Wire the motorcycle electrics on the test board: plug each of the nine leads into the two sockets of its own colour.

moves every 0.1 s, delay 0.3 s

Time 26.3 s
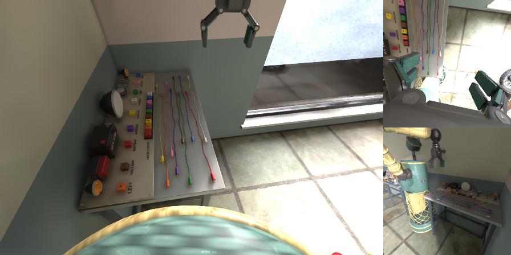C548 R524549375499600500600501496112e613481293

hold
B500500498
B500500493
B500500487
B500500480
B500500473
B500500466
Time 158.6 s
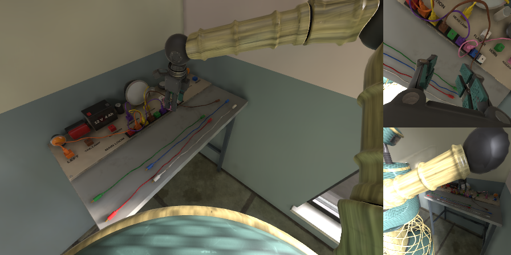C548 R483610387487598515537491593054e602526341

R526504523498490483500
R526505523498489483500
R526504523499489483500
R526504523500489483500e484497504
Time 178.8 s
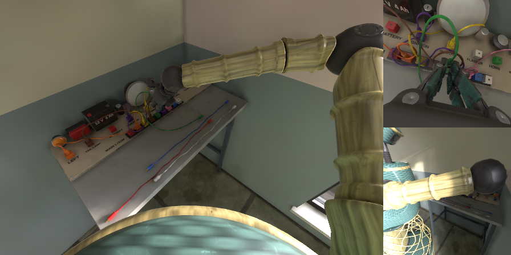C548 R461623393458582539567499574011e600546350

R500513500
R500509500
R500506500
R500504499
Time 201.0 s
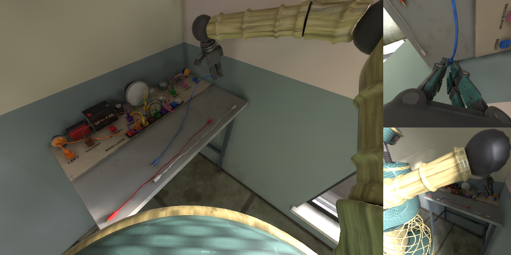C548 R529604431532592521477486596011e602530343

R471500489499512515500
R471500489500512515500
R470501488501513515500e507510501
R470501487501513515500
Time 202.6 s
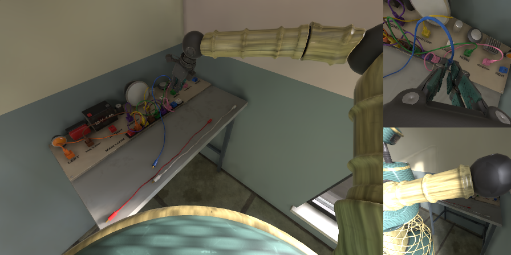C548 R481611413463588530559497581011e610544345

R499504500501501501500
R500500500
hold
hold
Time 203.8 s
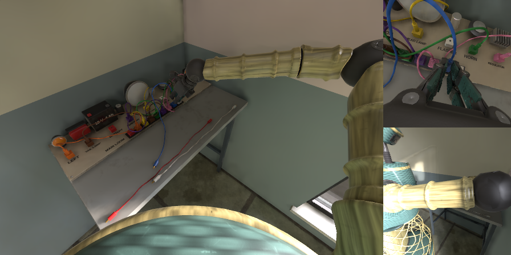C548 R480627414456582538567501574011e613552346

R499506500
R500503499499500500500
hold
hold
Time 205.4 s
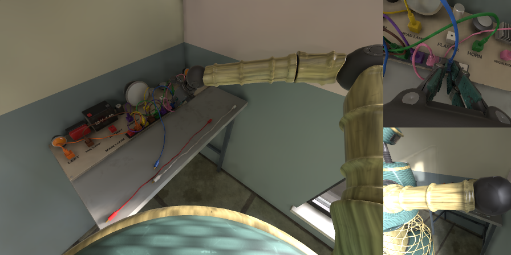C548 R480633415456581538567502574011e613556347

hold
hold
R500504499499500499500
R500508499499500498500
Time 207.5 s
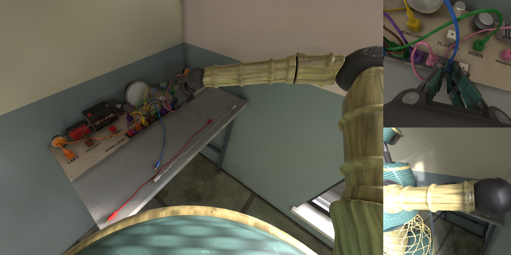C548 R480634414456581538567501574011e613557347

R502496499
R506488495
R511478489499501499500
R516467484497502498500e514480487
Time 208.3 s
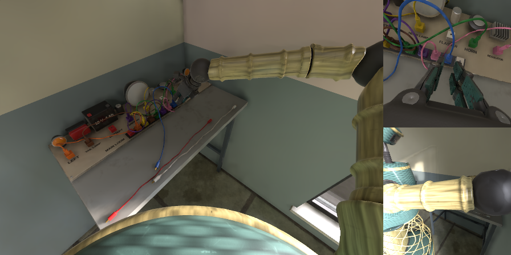C548 R486622409459583537569502572023e617551343

R497491472484509494500e486484502
R492500470483509494500e482489506
R490503469483509494500e480492508
R489504469483509494500e480494509
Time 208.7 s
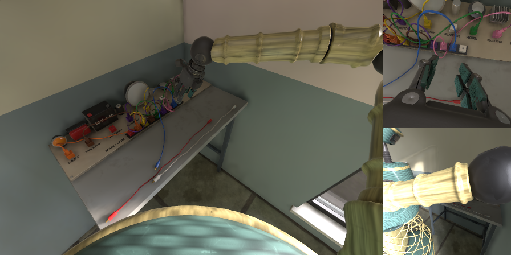C548 R490610398468592524578510562055e619541339

R489504468482509494500e480497509
R488505468482509495500e481499509
R488505468483509495500e482501509
R489505469483509494500e482502509
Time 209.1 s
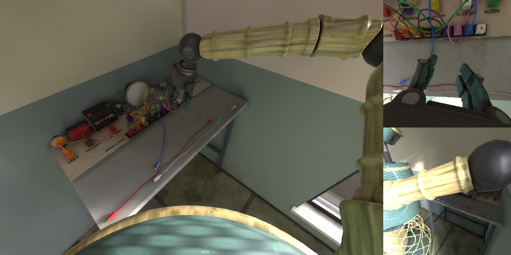C548 R486611385478597504586518547054e612537341

R488505469483509495500e483505509
R488505469483509495500e485507509
R489505469482509495500e485508509
R489506470482508495500e486510509
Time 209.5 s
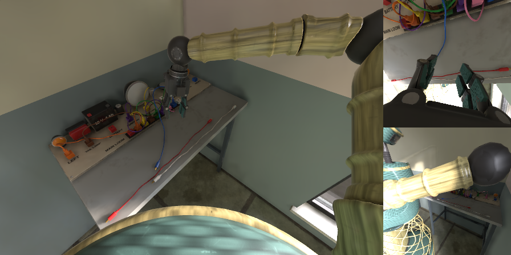C548 R481613371484597481593521530054e604536345

R489506471483508495500e487512509
R489506471483509495500e489513508
R489506471483509495500e490515508
R490506473483509495500e492516508
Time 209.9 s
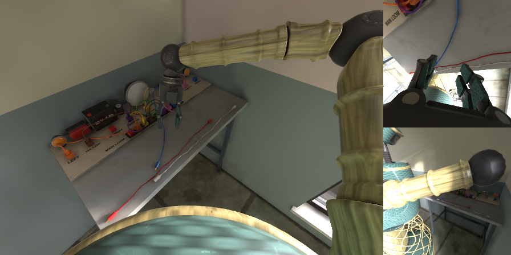C548 R476616358487590459597519512054e598539349

R490507474483509495500e494516507
R490510474484509496500e495520507
R490515475484509496500e497524507
R492522476484509496500e498528507
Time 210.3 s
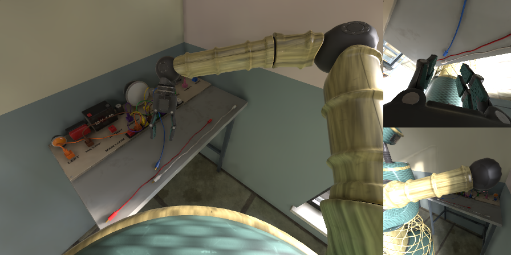C548 R471618345486578439599513494054e593545352

R493525479487508497500e500528506
R494522484490506498500e499525505
R496514490494504499500e499516503
R498506496e501507501
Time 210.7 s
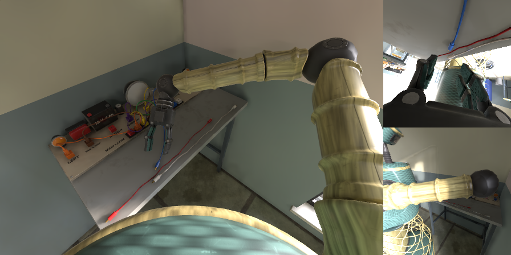C548 R467626335482563424598503479054e591555355

R500500499500501500500
hold
R500500500
R499503501500500500468
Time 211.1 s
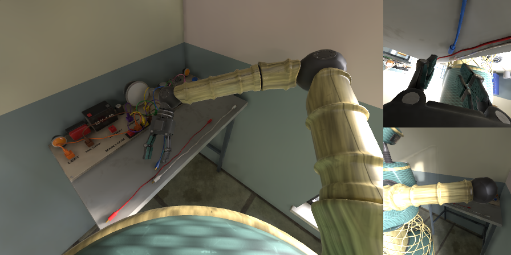C548 R466631331479557421597500474054e591562357

R498507501
R497511500
R498513500
R499513500
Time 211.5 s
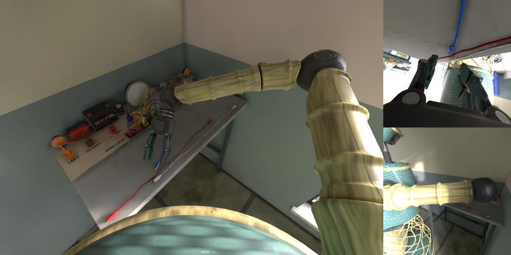C548 R466632331478557421596500474042e591563357

R500511500
R500508500e499507501
R500504500
hold
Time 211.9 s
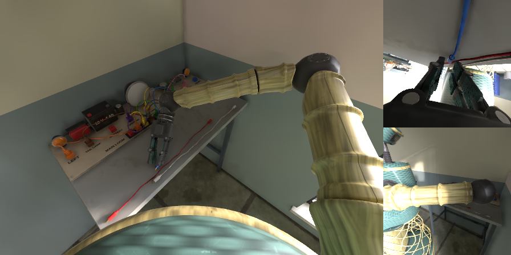C548 R465638331478557421596500474022e590565357

R500502500500500500478
hold
hold
R500501499
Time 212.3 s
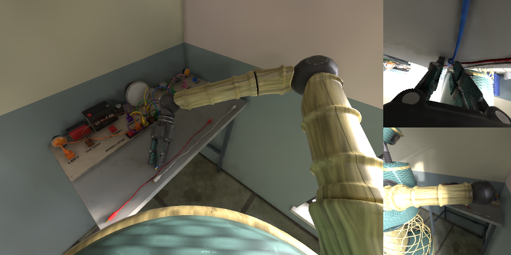C548 R465639332478557421596500474022e590567358

hold
hold
hold
hold
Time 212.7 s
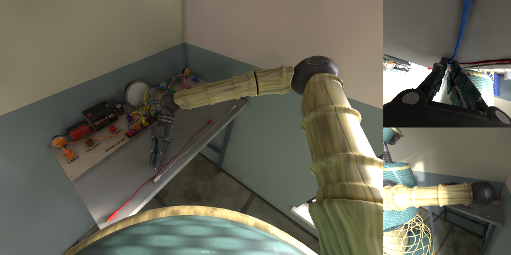C548 R465639332478557421596501474011e590567358

R500494499502499499500
R499485501505499498500
R497472507509498498500e495467496
R496464514512497497500e491462495
R494459523514496496500
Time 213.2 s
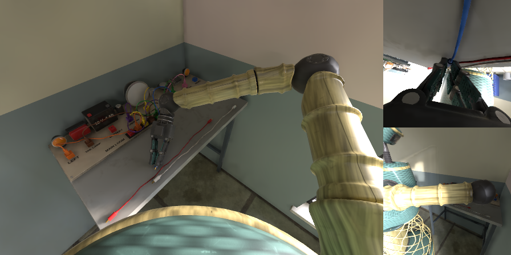C548 R465638331479558421597500474011e589566357

R492456529516495497500
R492456531517495497500e483452489
R494458533516496497500e485458488
R500469537515496497500e489467489
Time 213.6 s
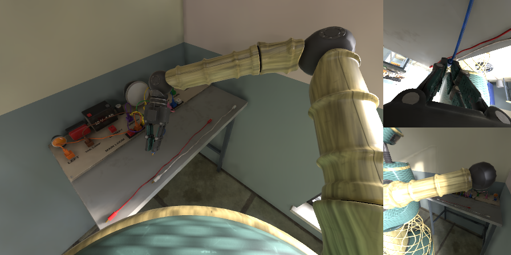C548 R463621339486573433598500479011e586549355

R506480541514496498500e495477491
R512490545513497498500e499486494
R516496549512497499500e502492496
R517500550511497499500e502495497
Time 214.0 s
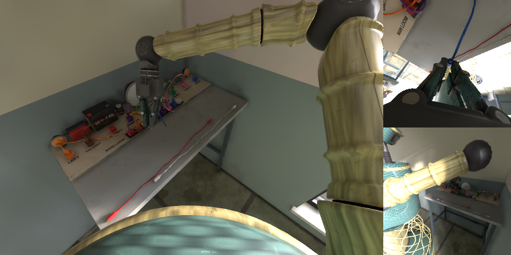C548 R462605355493587452599500485011e580530351

R517500550511497499500e502496498
R518500549512497499500e502497498
R518500549512497499500e502497498
R519501549512497499500e502499499
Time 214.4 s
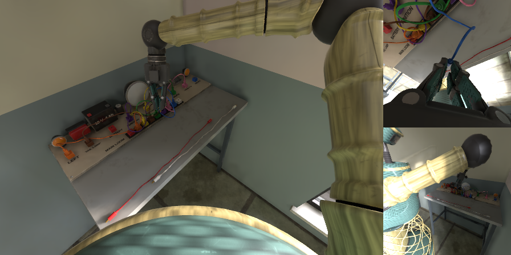C548 R469603376496594467599500490011e580526348

R518501550512498499500e502500500
R518502549512498499500e502501500
R519502549512497499500e502502500
R519502549512497500500e502503501
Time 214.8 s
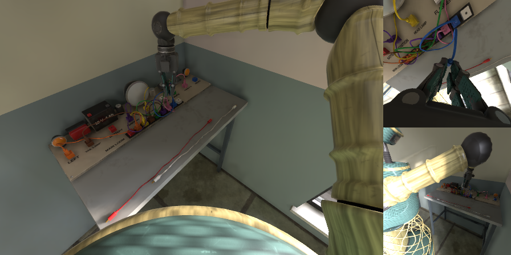C548 R477603398499599484600500494011e580525348

R518501549512497500500e502504502
R518502549512497500500e502506503
R519503549512497500500e502507503
R519503550512497500500e502508503
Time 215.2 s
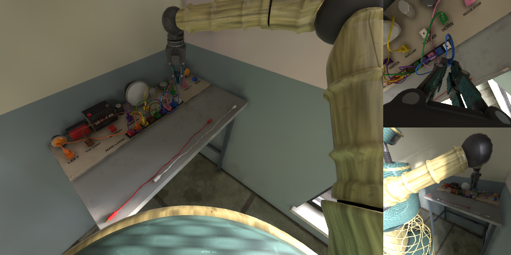C548 R485602419500600501600500498011e581526348

R519502550512497501500e501509504
R519503549512497501500e501510504
R519503549512497501500e501512505
R519503550512497501500e500513506
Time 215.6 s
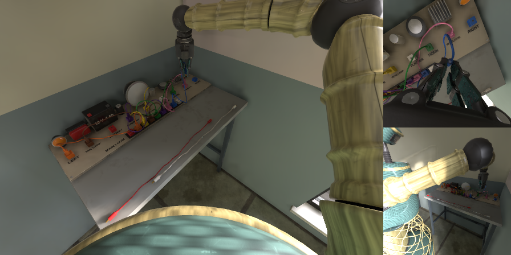C548 R493603441500598517600500503011e581529350

R519504549512497501500e500514506
R515512541512497501500e503516505
R511519532512497501500e505515504
R506529522513497501500e509515503
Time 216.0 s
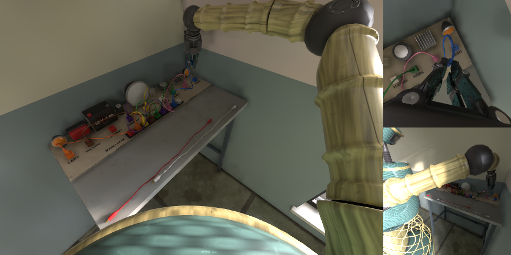C548 R502603463497594533600501507011e581534352

R502535512512497502500
R500533506510497502500
R500525503507498501500
R499514501
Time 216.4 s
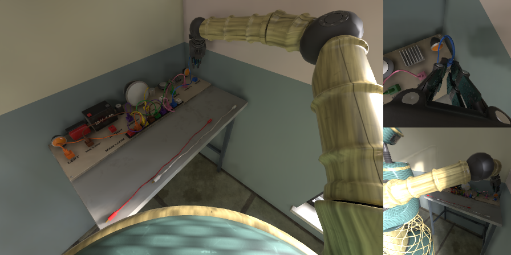C548 R506612475494587549599500511011e582540354

R500505500
hold
hold
hold
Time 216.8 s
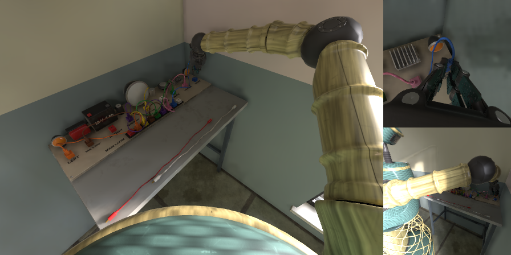C548 R506620477492582556599500513011e584543354

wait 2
R500507499501500501500
R500515499
R500520500501500501500e502510502
R500520500e502512503
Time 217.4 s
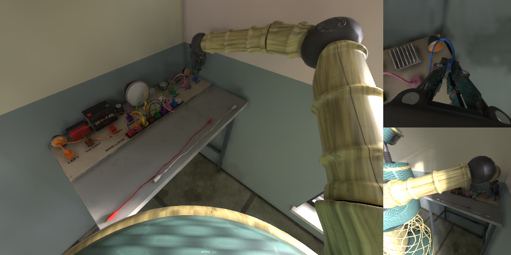C548 R506621477492582556599500513011e585543354

R500517499501500500500
R500513499
R500508499
R500505500
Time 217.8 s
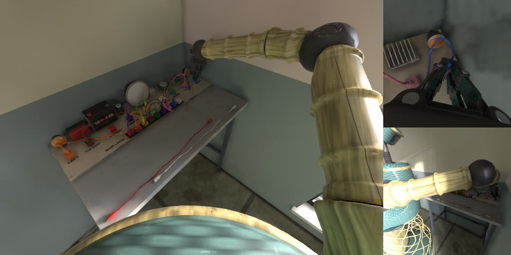C548 R506628477491581557599501514011e585547355

R499504500499500500500
hold
hold
R499504500
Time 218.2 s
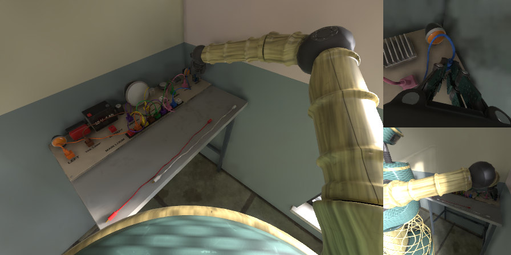C548 R507633477491581558599501513011e585548356

R500508500498500500500
R500510500
R499510499498500500500
R499510499
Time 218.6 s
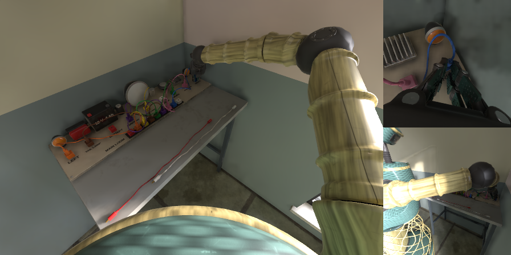C548 R507633477492581558599501513011e585549356

hold
hold
R500505499499500500500
R500500499500499500500e503501500
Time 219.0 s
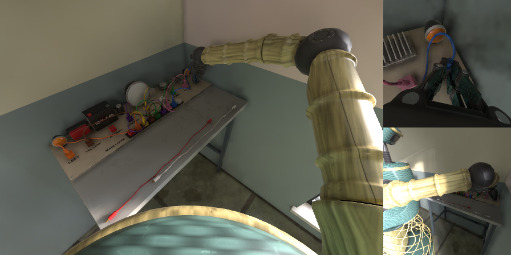C548 R507634477491581558599501513011e584549356

R500499499e503502500
R499499499500500500500
hold
hold
R499499499500500500512
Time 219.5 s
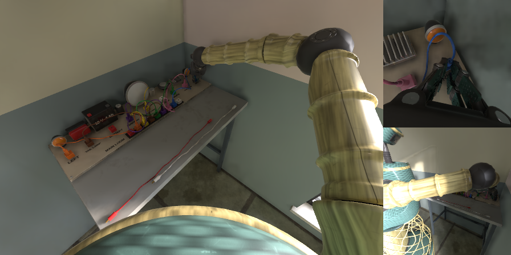C548 R507634476491581558599501514011e585549355

hold
hold
hold
R501498500
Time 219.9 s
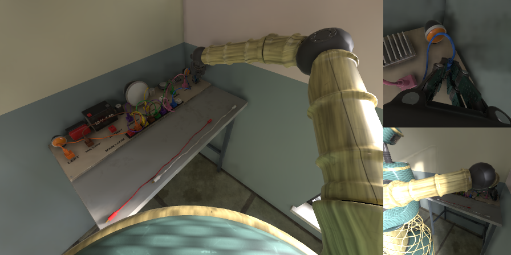C548 R507634476491581558599501513011e585549356

R501492496
R502484489
R503474481498501499500e511480491
R503466476495502498500e511476489
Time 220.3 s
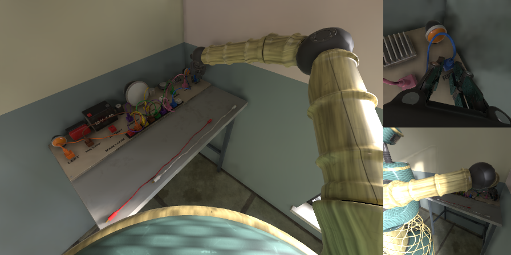C548 R507634476491581558599501513023e585549355

R502461472492504498500e508474489
R500461469490505499531
R495470464489506499500
R489481459488506499500e498482493
